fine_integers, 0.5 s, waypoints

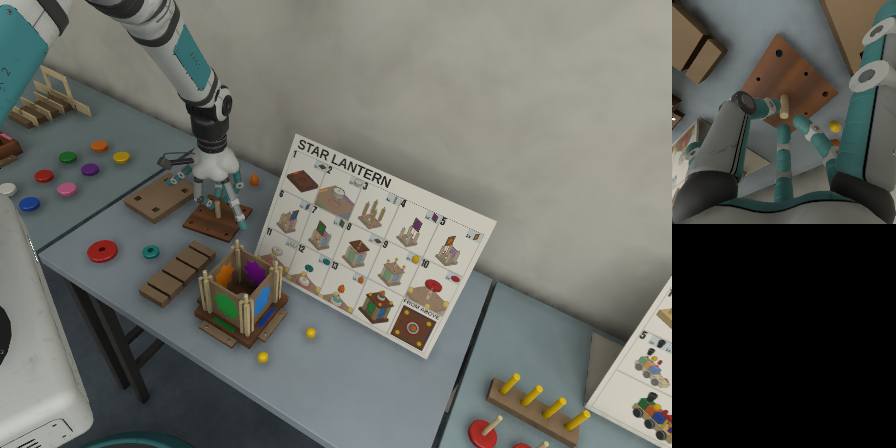R 507 358 64, 0 0 -100, 94 35 0, 23, tips 0 -20 146, 111 -36 131, 12 16 146, -12 16 147, -112 -37 129. Base. Camera 214 -346 755, 50 51 -70, 79 -59 13
50720,35780,6405,17962,25767,-34,2325,0,-1950,14621,11088,-3579,13108,1183,1566,14611,-1176,1586,14663,-11247,-3682,12948,0,0,0

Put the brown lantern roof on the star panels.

50701,35810,4962,17956,25760,2,1694,0,-1641,14521,11288,-3678,12908,949,1323,14561,-971,1330,14564,-11225,-3670,12870,0,0,0
